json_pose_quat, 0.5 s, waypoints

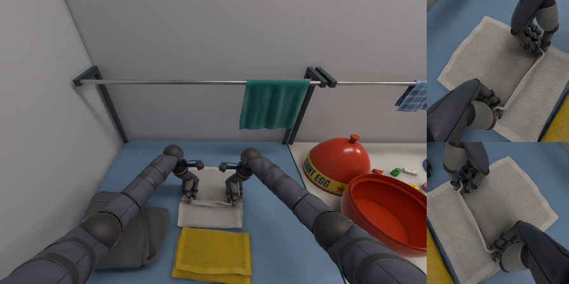R 526 -80 811, -61 -2 -79, 72 40 -57, 0, tips 16 42 123, 22 53 126, 5 51 126, -13 47 122, -27 49 109. L 536 95 811, -61 6 -79, -69 45 57, 0, tips 13 -45 122, 19 -56 126, 3 -53 125, -12 -49 121, -28 -50 109. Base. Head 0 42. Camera 134 0 1493, 74 0 -67, 0 -100 0
{"right": {"position": [0.526, -0.080, 0.811], "rotation": [0.267, -0.514, -0.794, 0.185], "gripper": 0.000, "thumb": [0.016, 0.042, 0.123], "index": [0.022, 0.053, 0.126], "middle": [0.005, 0.051, 0.126], "ring": [-0.013, 0.047, 0.122], "little": [-0.027, 0.049, 0.109]}, "left": {"position": [0.536, 0.095, 0.811], "rotation": [0.261, 0.487, -0.810, -0.197], "gripper": 0.000, "thumb": [0.013, -0.045, 0.122], "index": [0.019, -0.056, 0.126], "middle": [0.003, -0.053, 0.125], "ring": [-0.012, -0.049, 0.121], "little": [-0.028, -0.050, 0.109]}, "base": [0.000, 0.000, 0.000], "head": [0.000, 0.734]}

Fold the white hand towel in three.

{"right": {"position": [0.530, -0.078, 0.812], "rotation": [0.236, -0.524, -0.802, 0.163], "thumb": [0.015, 0.042, 0.123], "index": [0.021, 0.054, 0.125], "middle": [0.004, 0.055, 0.125], "ring": [-0.013, 0.056, 0.122], "little": [-0.027, 0.057, 0.109]}, "left": {"position": [0.542, 0.095, 0.811], "rotation": [0.232, 0.492, -0.821, -0.170], "gripper": 0.001, "thumb": [0.016, -0.041, 0.123], "index": [0.021, -0.055, 0.124], "middle": [0.004, -0.056, 0.125], "ring": [-0.012, -0.057, 0.121], "little": [-0.028, -0.058, 0.109]}}
